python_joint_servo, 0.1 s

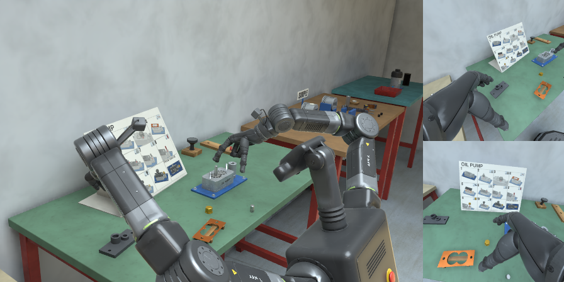R joints -6 133 62 110 109 -59 81, 520 -118 192, 9 49 -87, 99 -17 1, 96, tips 15 -12 123, 23 104 125, 6 107 125, -10 40 66, -22 40 59. L joints -2 123 50 71 143 -82 10, 519 334 262, -13 -49 -86, -97 26 0, 96, tips 15 12 123, 21 -106 124, 4 -106 125, -13 -107 122, -28 -104 102. Torso joints 79. Base. Camera -170 963 714, 55 -77 -33, -81 -59 5
right.servo_j([-0.097, 2.329, 1.074, 1.925, 1.902, -1.022, 1.422])
right.gripper.move(0.096)
right.move_thumb(0.015, -0.012, 0.123)
right.move_index(0.023, 0.104, 0.125)
right.move_middle(0.006, 0.107, 0.125)
right.move_ring(-0.010, 0.040, 0.066)
right.move_little(-0.022, 0.040, 0.059)
left.servo_j([-0.026, 2.155, 0.873, 1.244, 2.500, -1.433, 0.175])
left.gripper.move(0.096)
left.move_thumb(0.015, 0.012, 0.123)
left.move_index(0.021, -0.106, 0.124)
left.move_middle(0.004, -0.106, 0.125)
left.move_ring(-0.013, -0.107, 0.122)
left.move_little(-0.028, -0.104, 0.102)
torso.move(0.079)
base.move(0.000, 0.000, 0.000)

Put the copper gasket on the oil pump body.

right.servo_j([-0.088, 2.326, 1.077, 1.930, 1.905, -1.027, 1.425])
right.move_index(0.023, 0.106, 0.125)
right.move_ring(-0.010, 0.040, 0.065)
right.move_little(-0.021, 0.040, 0.058)
left.servo_j([-0.015, 2.150, 0.873, 1.250, 2.498, -1.438, 0.180])
base.move(0.030, -0.001, -0.002)
